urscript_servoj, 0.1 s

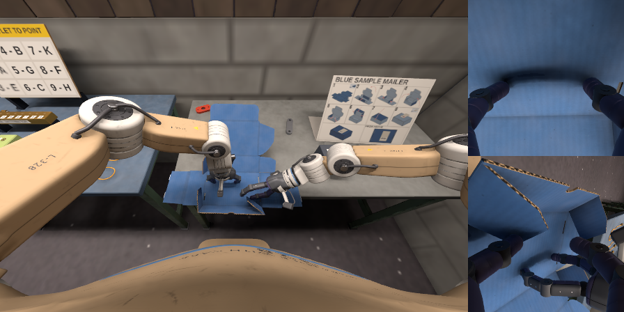R joints 69 39 -109 104 -22 11 48, 298 -53 876, -11 78 -62, -10 61 79, 46, tips 0 -31 145, 0 31 146. L joints 80 -6 -113 76 -65 -16 82, 382 37 819, 18 -1 -98, 3 100 -1, 73, tips 0 45 146, 0 -45 146. Torso joints 552. Base. Head 0 54. Camera 89 -1 1412, 58 0 -81, 0 -100 0
servoj([1.2126, 0.6858, -1.9019, 1.8091, -0.3760, 0.1929, 0.8325]) # right
rq_move(163) # right
set_thumb([0.000, -0.031, 0.145]) # right
set_index([0.000, 0.031, 0.146]) # right
servoj([1.3953, -0.1093, -1.9669, 1.3271, -1.1276, -0.2715, 1.4230]) # left
rq_move(108) # left
set_thumb([0.000, 0.045, 0.146]) # left
set_index([0.000, -0.045, 0.146]) # left
set_torso([0.552])
set_base([0.000, 0.000, 0.0000])
set_head([-0.0010, 0.9478])

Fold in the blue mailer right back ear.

servoj([1.2216, 0.7824, -1.8890, 1.8509, -0.3695, 0.1897, 0.8273]) # right
rq_move(161) # right
set_thumb([0.000, -0.032, 0.146]) # right
servoj([1.3792, -0.1150, -1.9793, 1.3072, -1.1114, -0.2735, 1.4093]) # left
set_thumb([0.000, 0.042, 0.146]) # left
set_index([0.000, -0.048, 0.148]) # left
set_base([0.000, 0.000, -0.0001])
